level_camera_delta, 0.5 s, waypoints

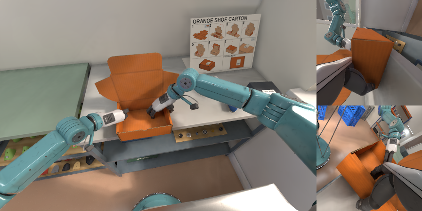R 16 508 349, 4 98 18, -97 9 -24, 69, tips 15 5 124, 21 89 125, 4 88 125. L -175 503 340, -6 72 69, -95 16 -26, 6, tips 13 -37 124, 21 -57 124, 5 -59 126. Base. Head -10 52. Camera 1331, 0 79 62, 100 0 0

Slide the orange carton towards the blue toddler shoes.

R500501500500500500499t500501500i500499501m500500500 L501503498501500500494t501493498i500501499m499503498 B526454533 E501500
